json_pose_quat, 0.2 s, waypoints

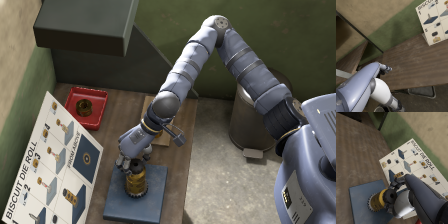R 497 -242 169, 0 -1 -100, 95 31 -1, 38, tips 15 20 124, 25 73 126, 6 73 125, -10 41 57, -22 41 51. L 488 251 272, 0 0 -100, -100 0 0, 96, tips 15 12 123, 21 -106 124, 4 -106 125, -13 -107 122, -28 -104 102. Base. Camera 654 611 1520, -17 -59 -79, -97 24 3
{"right": {"position": [0.497, -0.242, 0.169], "rotation": [0.000, 0.588, 0.809, -0.004], "gripper": 0.038, "thumb": [0.015, 0.020, 0.124], "index": [0.025, 0.073, 0.126], "middle": [0.006, 0.073, 0.125], "ring": [-0.010, 0.041, 0.057], "little": [-0.022, 0.041, 0.051]}, "left": {"position": [0.488, 0.251, 0.272], "rotation": [0.000, 0.707, -0.707, 0.000], "gripper": 0.096, "thumb": [0.015, 0.012, 0.123], "index": [0.021, -0.106, 0.124], "middle": [0.004, -0.106, 0.125], "ring": [-0.013, -0.107, 0.122], "little": [-0.028, -0.104, 0.102]}, "base": [0.000, 0.000, 0.000]}

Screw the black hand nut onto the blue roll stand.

{"right": {"position": [0.499, -0.242, 0.169], "rotation": [0.003, 0.744, 0.669, -0.001], "gripper": 0.023, "thumb": [0.019, 0.053, 0.114], "index": [0.022, 0.055, 0.121], "middle": [0.005, 0.055, 0.119], "ring": [-0.010, 0.042, 0.056], "little": [-0.022, 0.042, 0.051]}, "left": {"position": [0.489, 0.250, 0.271]}}
